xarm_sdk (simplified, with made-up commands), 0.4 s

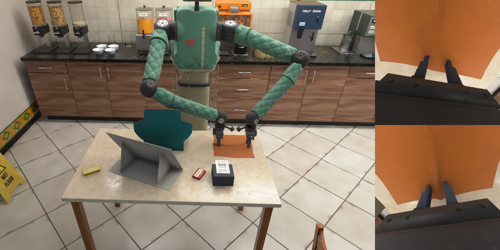R 595 165 13, 0 0 -100, 100 -5 0, 30. L 604 370 13, 0 0 -100, -100 5 0, 40. Base. Camera 2132 -43 1136, -84 -1 -54, -1 100 1
right.set_servo_cartesian([595.1, 165.0, 13.1, -180.0, 0.1, 87.3])
right.set_gripper_position(229)
left.set_servo_cartesian([604.4, 369.6, 13.2, -180.0, -0.2, -93.0])
left.set_gripper_position(311)
base.move(0.0, 0.0, 0.0)

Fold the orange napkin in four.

right.set_servo_cartesian([595.6, 170.5, 11.6, -179.9, 0.3, 87.0])
right.set_gripper_position(75)
left.set_servo_cartesian([604.7, 376.4, 11.5, -180.0, -0.2, -93.0])
left.set_gripper_position(157)
base.move(0.0, 0.2, 0.0)
